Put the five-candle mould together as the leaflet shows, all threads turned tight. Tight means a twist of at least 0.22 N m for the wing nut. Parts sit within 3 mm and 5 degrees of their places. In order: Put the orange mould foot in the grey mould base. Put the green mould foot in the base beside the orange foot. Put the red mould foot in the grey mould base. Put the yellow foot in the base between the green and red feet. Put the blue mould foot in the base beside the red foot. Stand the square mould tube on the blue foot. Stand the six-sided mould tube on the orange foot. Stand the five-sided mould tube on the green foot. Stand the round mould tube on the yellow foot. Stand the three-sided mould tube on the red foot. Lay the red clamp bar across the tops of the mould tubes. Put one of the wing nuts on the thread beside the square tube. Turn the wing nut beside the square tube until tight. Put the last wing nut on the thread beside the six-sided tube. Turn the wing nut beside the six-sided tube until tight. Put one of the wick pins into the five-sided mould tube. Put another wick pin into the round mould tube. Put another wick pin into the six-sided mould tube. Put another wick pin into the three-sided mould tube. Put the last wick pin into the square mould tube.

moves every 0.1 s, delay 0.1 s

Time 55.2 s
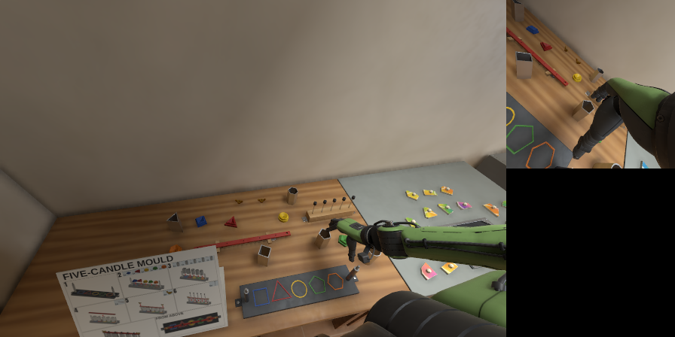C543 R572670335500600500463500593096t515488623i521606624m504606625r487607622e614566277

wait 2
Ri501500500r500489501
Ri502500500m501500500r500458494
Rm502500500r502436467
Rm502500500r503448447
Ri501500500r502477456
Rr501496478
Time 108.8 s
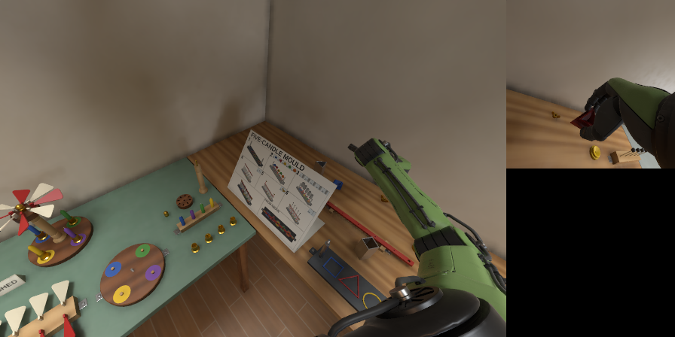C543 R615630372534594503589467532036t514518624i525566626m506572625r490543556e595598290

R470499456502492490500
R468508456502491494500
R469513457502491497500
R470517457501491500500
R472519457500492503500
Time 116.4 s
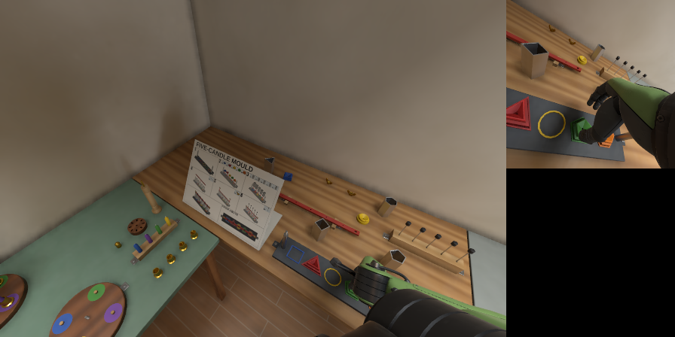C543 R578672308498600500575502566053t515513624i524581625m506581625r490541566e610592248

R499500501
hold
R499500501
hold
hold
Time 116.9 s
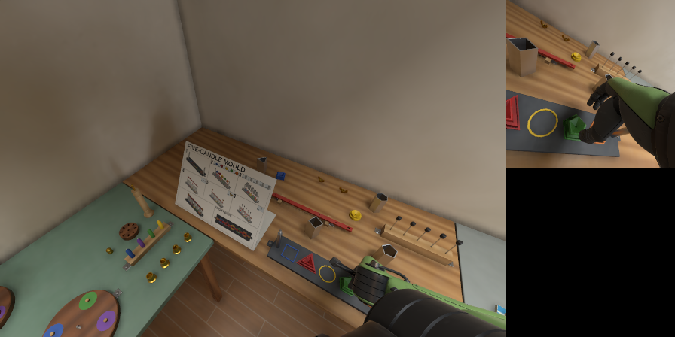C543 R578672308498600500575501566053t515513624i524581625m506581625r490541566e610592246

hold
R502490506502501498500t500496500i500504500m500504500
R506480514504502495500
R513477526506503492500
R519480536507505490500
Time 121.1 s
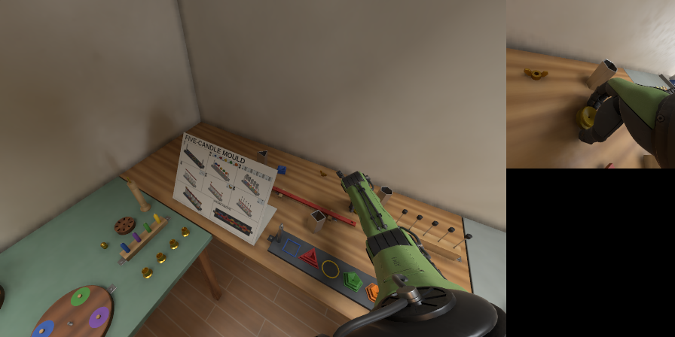C543 R607678377500600500598500521051t515514624i524580625m506580625r490541566e573611300

Rt500504500i500495500m500495500
Rt500504500i500495500m500495500
Rt500499500i500495500m500495500
Rt500502500i500499500m500499500
Rt501509499i500498500m500497499r500500499
Rt501516497i500497499m500496498r500500497
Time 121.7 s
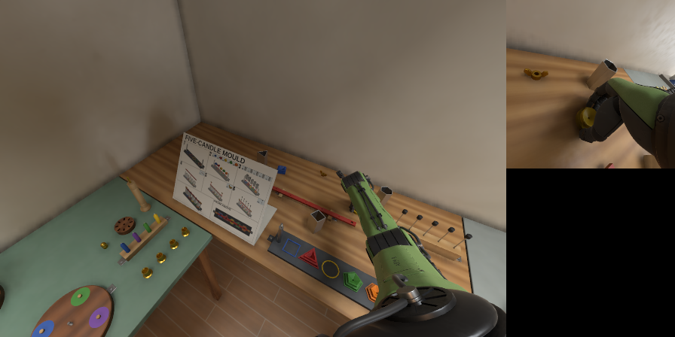C543 R607677377500600500598500521044t515516625i524575625m506575626r490541566e573611300

Rt501516497i499495499m500494498
Rt501515497i499492499m500492498r500500497
Ri499491499m500491498r500500497
hold
Rr500500497
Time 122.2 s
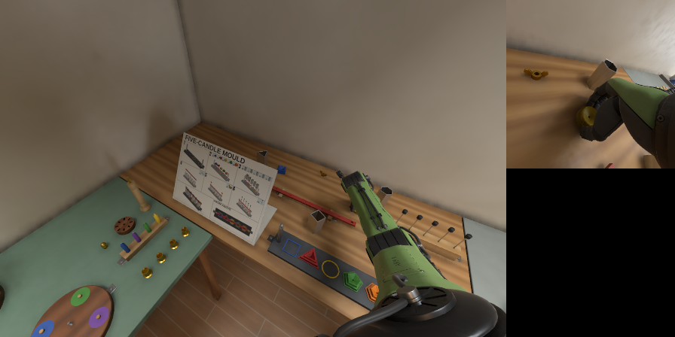C543 R607678377500600500598500521042t515518624i524575625m506575625r490541561e573611300

R500494500499500499500
R500484501498501499500r500501497
R500476500498501497500
R499474497499498496500
R497476491501494493500r500501498
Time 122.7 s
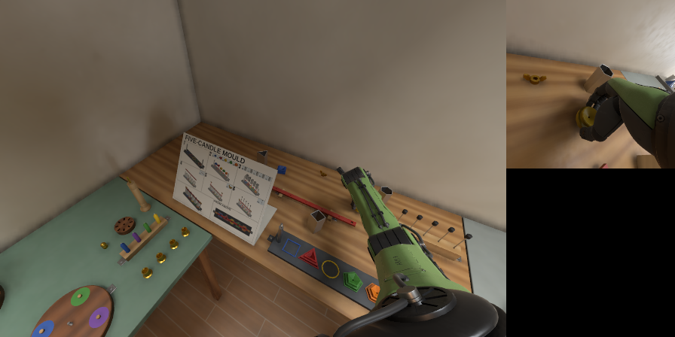C543 R607669377504600498598497521042t515518624i524575625m506575625r490542557e576610298

R494477486503490491500
R488480480503487491500
R481484475503485492500
R474488471502483494500
R469491467502483495500
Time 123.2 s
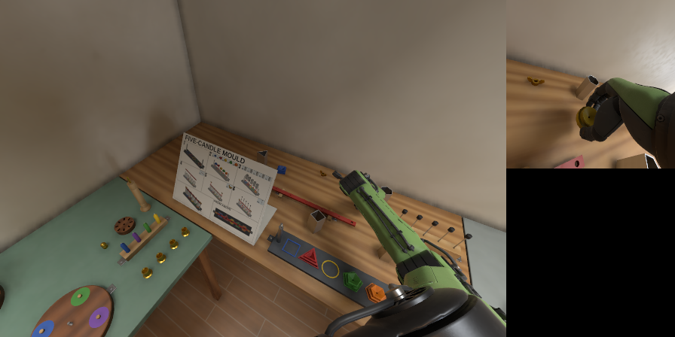C543 R601660366518598506588481543042t515518624i524575625m506575625r490542556e590611280

R465494465501483498500
R464496463500484500500
R464498462498485501500
R465499461498486502500
R466500460497486503500
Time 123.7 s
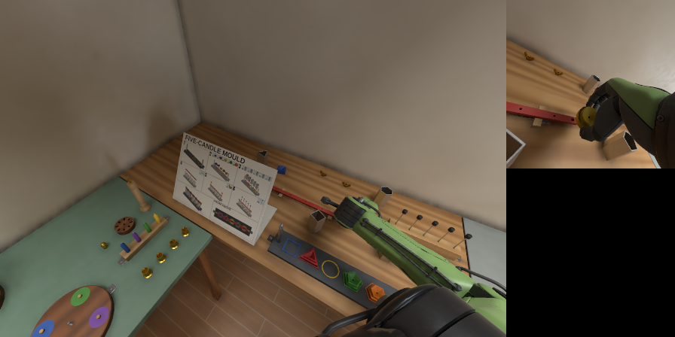C543 R585657349518598511574480564042t515518624i524575625m506575625r490542556e601604265

R467500460497487504500
R467501459496488505500
R468501459495489506500
R470502461495489506500
R474503464495490506500
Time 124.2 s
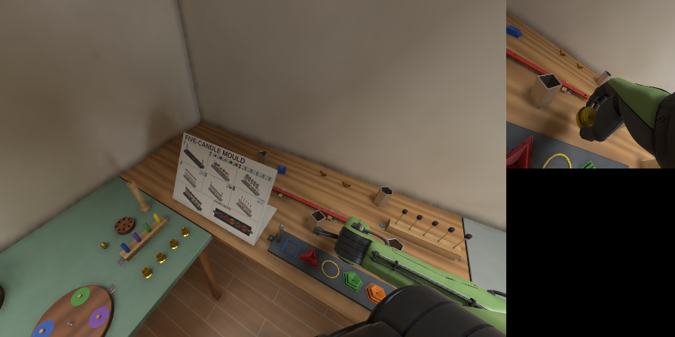C543 R569657328508599507559489580042t515518624i524575625m506575625r490542556e607598256

R480506471495493506500
R486508479496495505500
R492507487
R496504494499499502500
hold
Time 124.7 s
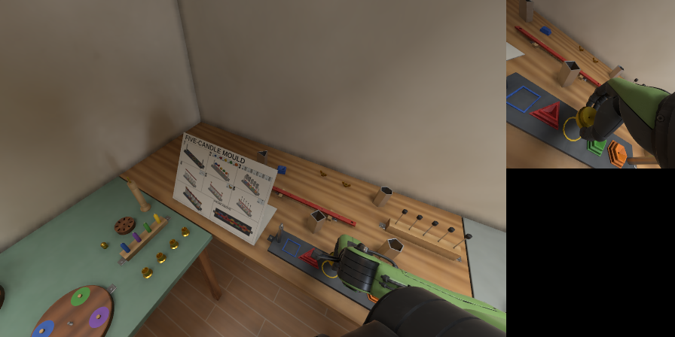C543 R561659316500600502552499586042t515518624i524575625m506575625r490542556e607597250

hold
hold
R500503500
R500509500e499511499
R500517500e499520500
R499523500e499525499
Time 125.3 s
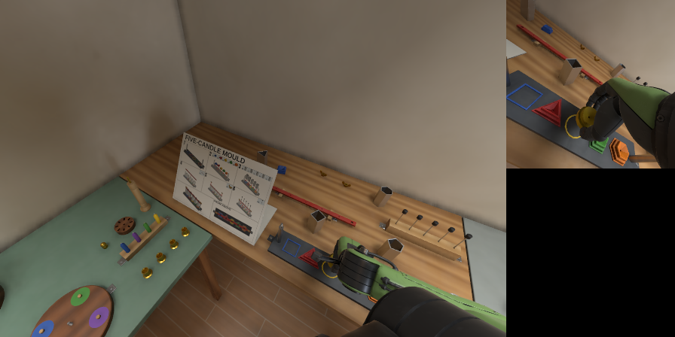C543 R561660316499600501552499586042t515518624i524575625m506575625r490542556e607599250

R499524500e499525499
R500520499e500522500
R500513499e500514500
hold
R500500500
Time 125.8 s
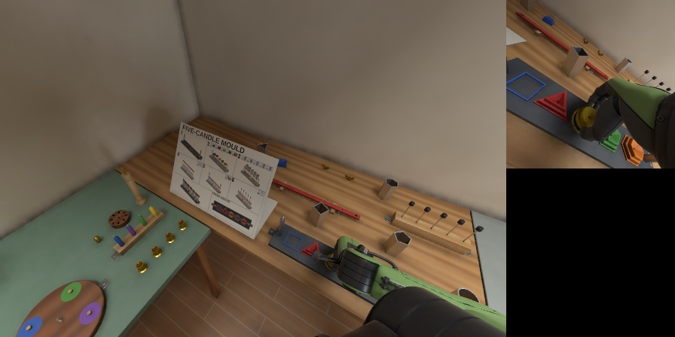C543 R561659316499600502552499586042t515518624i524575625m506575625r490542556e607598250

hold
hold
hold
hold
R499500501
hold
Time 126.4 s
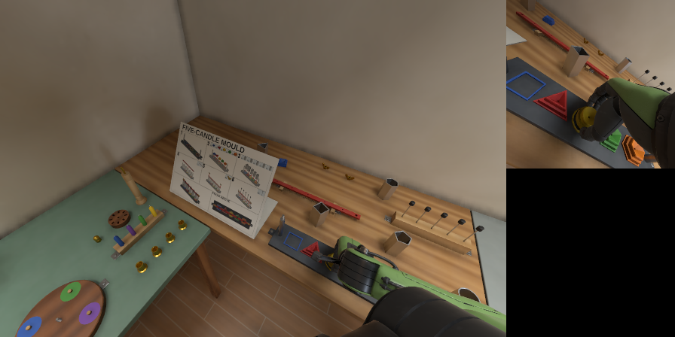C543 R561659316499600502552499586042t515518624i524575625m506575625r490542556e607598250

Rt500515498r500501500
hold
hold
hold
R500501500
R500505500e499507499
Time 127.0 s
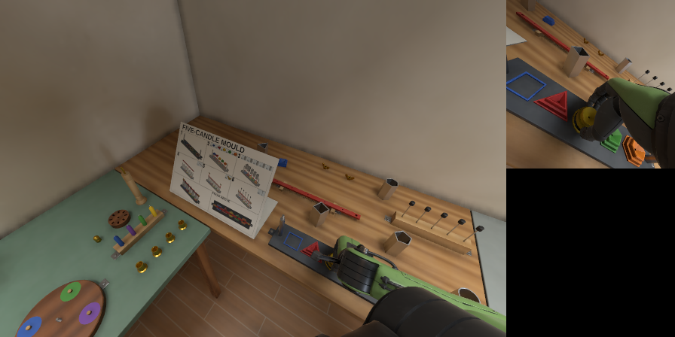C543 R561659316499600502552499586042t514518624i524574625m506575625r490543556e607598250

R500509500e499511500
R500508499e500510500
hold
hold
hold
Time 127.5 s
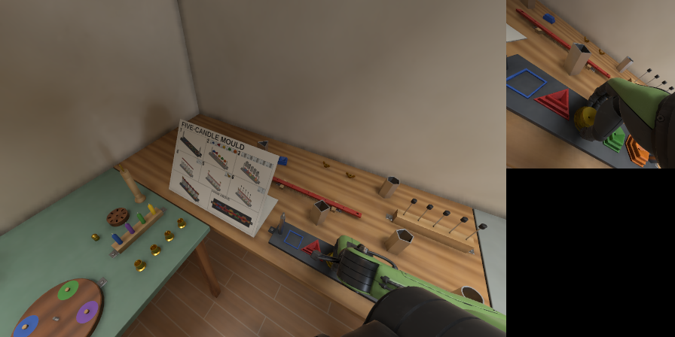C543 R561659317500600502552499586042t514518624i524574625m506575625r490543556e607598250

Rt501508499i499496499m500496499
Rt500501500i500499500m500499500
Rt500499500i500502500m500502500
Rt500498500i500503500m500503500
Rt500497500i500504500m500505500
Rt500495500i500506500m500507501r500499502
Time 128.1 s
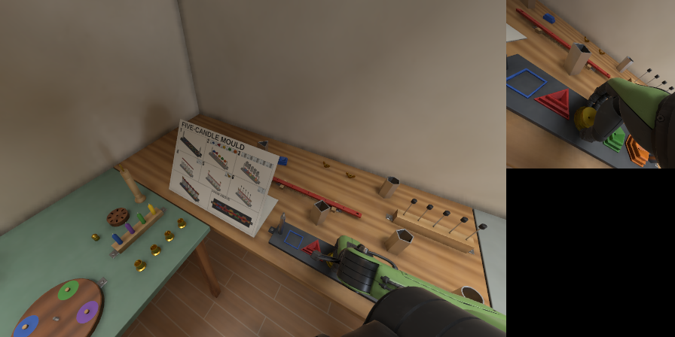C543 R561659316500600502552499586046t514515625i524577625m506576624r490543556e607598250

R500501500t500496500m500507501r500499505
Rt501498500m500503501r500499505
Rr500499505
Rm500499500r500499505
Rr500499504
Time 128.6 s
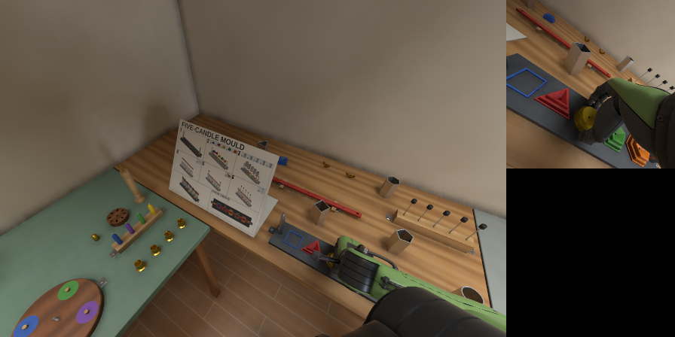C543 R561659316499600502552499586056t515511625i524582625m506583626r490542562e607598250

Rr500499503
hold
hold
R500498500
R500492500e499494499
R500484500e498486499
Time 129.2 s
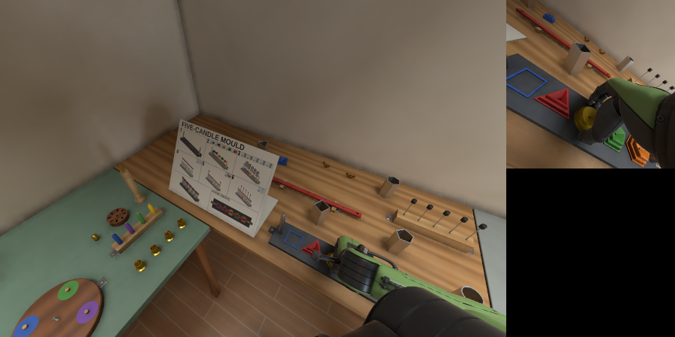C543 R561659316499600502552499586056t515511625i524582625m506582625r490540566e607597250

R499476500e499479500
R500472500e502474503
R500471500e502473503
R501473501e501475502
R500476501499500500500e500477500
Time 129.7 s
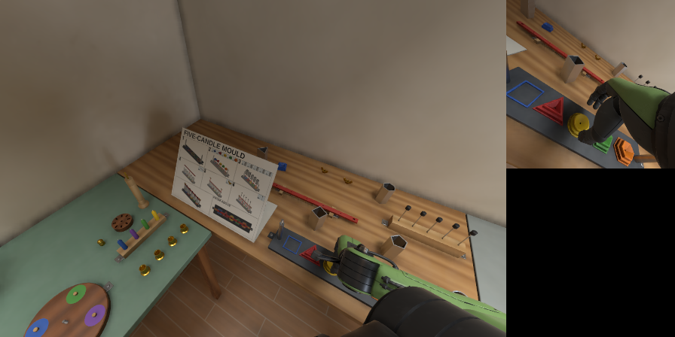C543 R560658316500600502552498586056t515511625i524582625m506582625r490540566e608596250

R500477500e500477500
R500480500e499479498
R500486500e498484497
hold
R500499500
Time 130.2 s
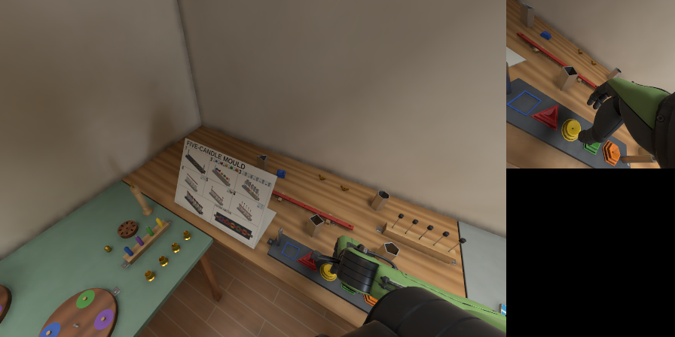C543 R561659316500600501552499586056t515511625i524582625m506582625r490540566e607598249

hold
hold
hold
R505498508502496498500i500501500m500501500
R511499518503492497500
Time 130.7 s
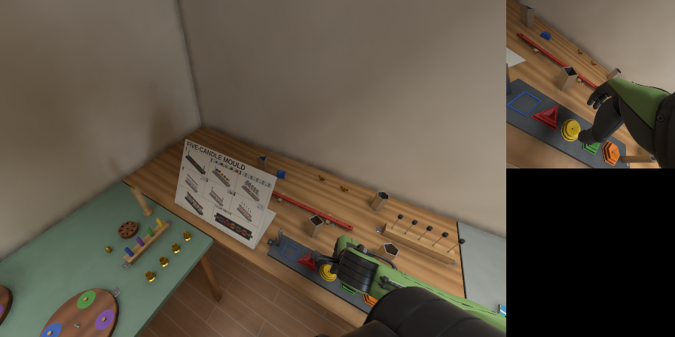C543 R562659319501600503548497587056t515511625i524582625m506582625r490540566e608597251

R521504528504487496500
R527509534503483495500
R533511537501481494500
R535511538500482495500
R536509538499482494500
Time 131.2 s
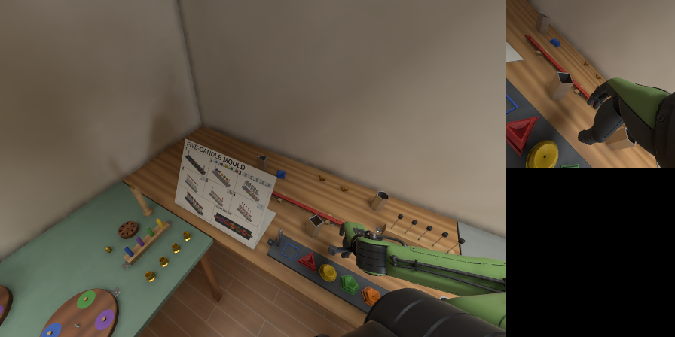C543 R576663334508599507523491597057t515511625i524583625m506583625r490540566e614574269

R537507538499482494500
R537506535499481495500
R535504532499482498500
R531500527499483501500
R528496522498484504500
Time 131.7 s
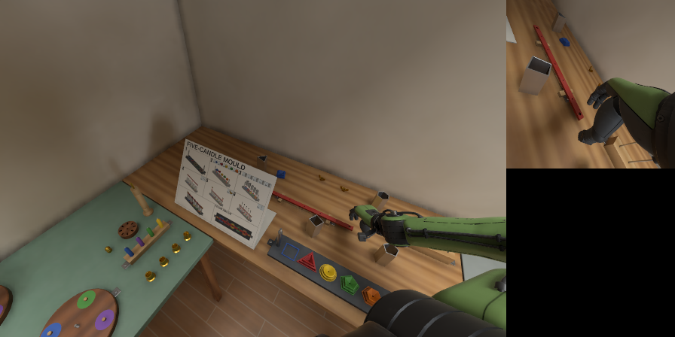C543 R594666352511599508491493599057t515511625i524583625m506583625r490540566e613565280

R525492517497484506500
R525487514497484507500
R526481513498484506500
R529475512499483504500
R530468513501482501500
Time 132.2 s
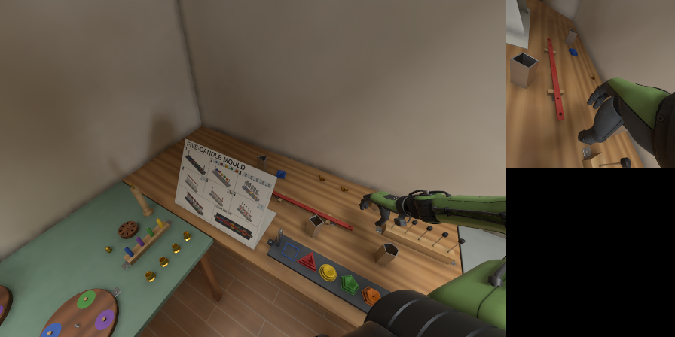C543 R608658360500600505463495593057t515511625i524583625m506583625r490540566e612560285

R530461514502481498500
R527457514501481497500
R522455513500482496500
R516458511500484495500
R510464509500485495500
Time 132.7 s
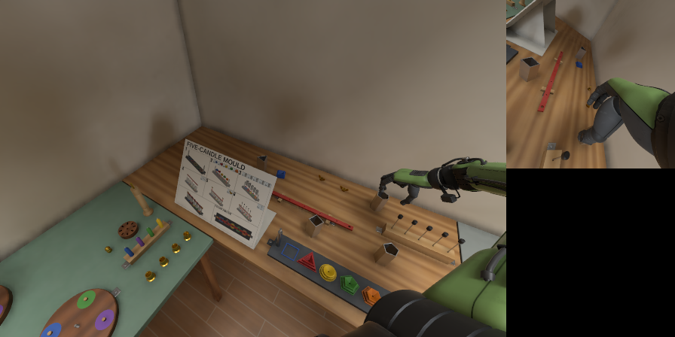C543 R622635367504600508433497574057t515511625i524583625m506583625r490540566e608553293

R505476505499489496500
R502488502499493497500
R501496500500497498500
hold
hold
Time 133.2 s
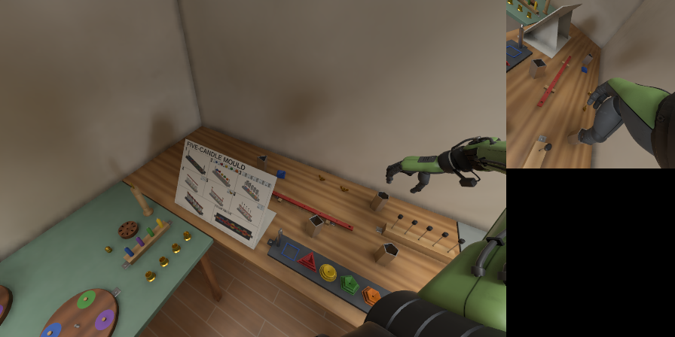C543 R623630368507599508427500568057t515511625i524583625m506583625r490540566e606550296

hold
B501500499
B506500491
B515500475
R500500500 B525499456
R501501501 B533498441
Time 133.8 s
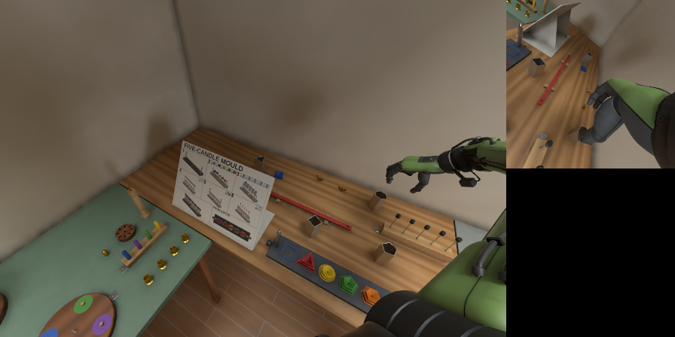C543 R623630368507599508427500568057t515511625i524583625m506583625r490540566e606550297

B539498433
B541497431
R500500500 B540498434
B535498441
B527499455
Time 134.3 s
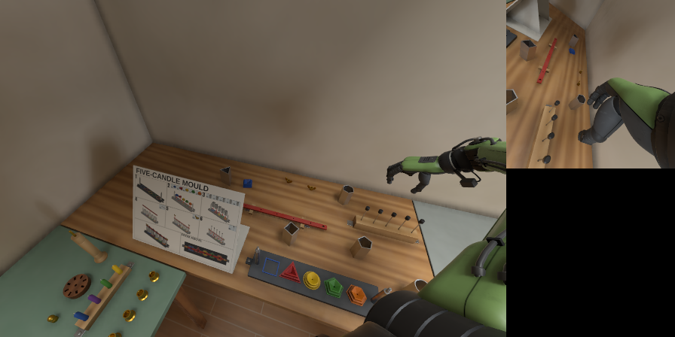C543 R624630368507599508427500568057t515511625i524583625m506583625r490540566e606551296

B517499471
R499499499
R498498499 B500500507
B498500520
B500500531
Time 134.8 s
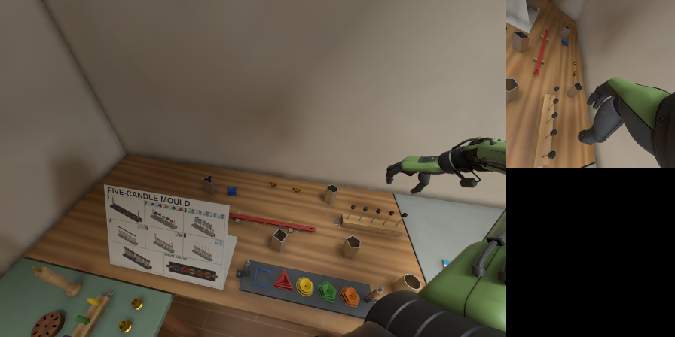C543 R623630368507599508427500568057t515511625i524583625m506583625r490540566e606551296

R498500502 B500500542
R497501503 B500500552
B500500561
R498499499 B501500568
B500500574
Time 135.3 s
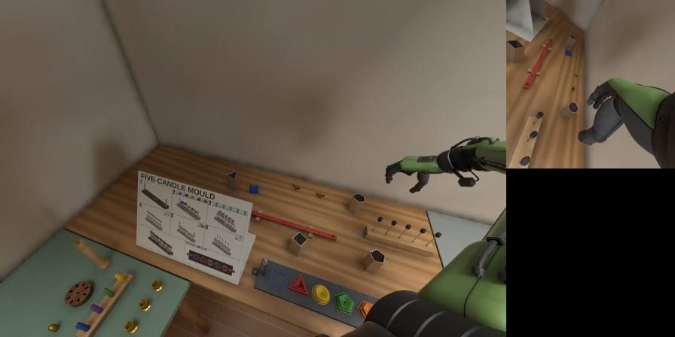C543 R623630368507599508427500568057t515511625i524583625m506583625r490540566e603550299

B500500579
B500500582
R499499500 B500500584
B500500583
B500500580
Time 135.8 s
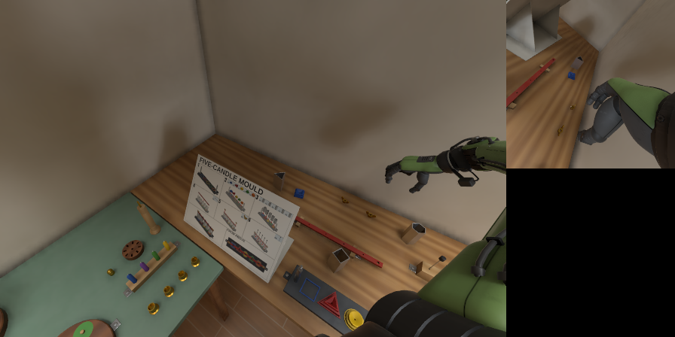C543 R623630369507599508427500568057t515511625i524583625m506583625r490540566e603550299

B500500576
B500500572
B500500564
R500500499 B500500555
B500500545
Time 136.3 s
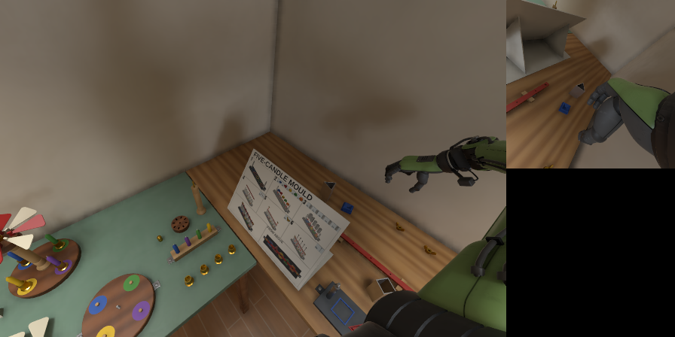C543 R623630369507599508427500568057t515511625i524583625m506583625r490540566e606550296

R501500498 B500500535
B500500523
R502499498 B500500512
R502499498
hold
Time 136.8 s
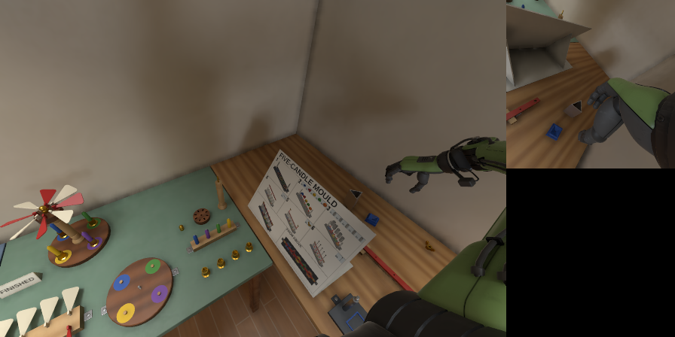C543 R623630368507599508427500568057t515511625i524583625m506583625r490540566e606550296

hold
hold
R496496504
R494494506500499500500
R495494505
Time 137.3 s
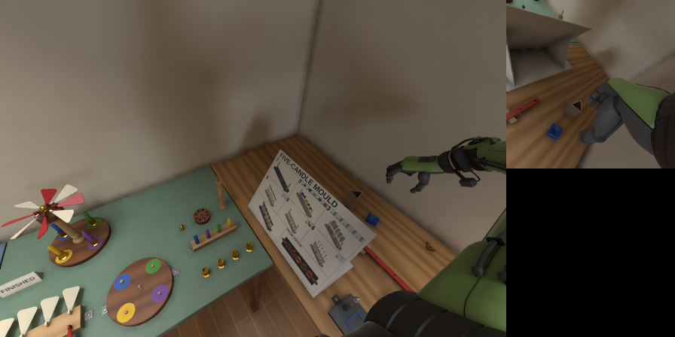C543 R622629369507599508426500568057t515511625i524583625m506583625r490540566e605550297

hold
hold
R500500500
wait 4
R500501500
R500505500e500504500
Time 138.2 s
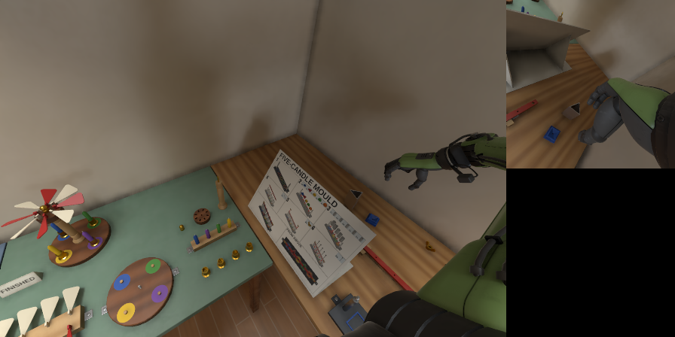C543 R622629370507599508426500567057t515511625i524583625m506583625r490540566e605549297

R500510500e500510500
R500515500e500516500
R500519500e500519500
R500524500e500522500
R500528500e500524499
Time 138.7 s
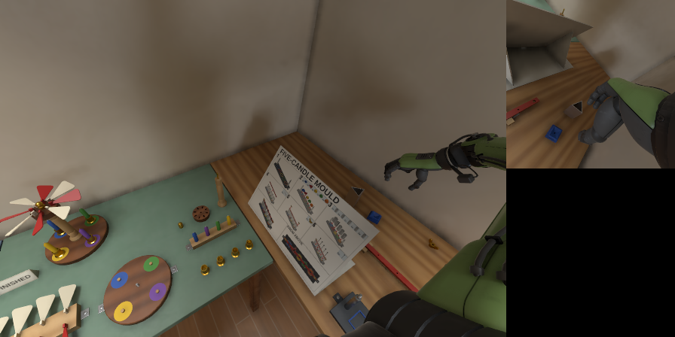C543 R622629370507599508426500567057t515511625i524583625m506583625r490540566e605549297

R500529500e500524499
R500525501e500523500
R501524501e500523500
R500523501e500523500
R500525501e500523500
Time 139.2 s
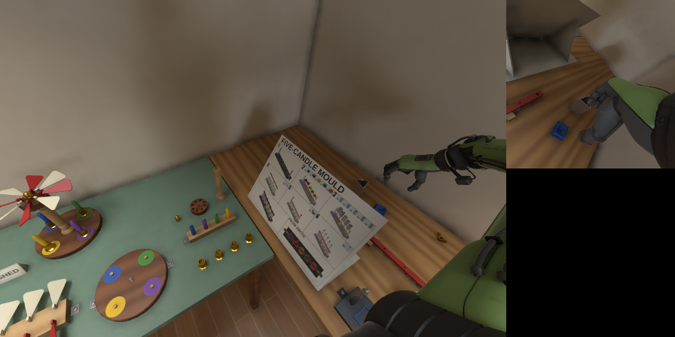C543 R622630370508599508426500568057t515511625i524583625m506583625r490540566e605550297

R500525501e500523500
R501524501e500523500
R501523501e500523500
R500523501e500523500
R500524501e500523500
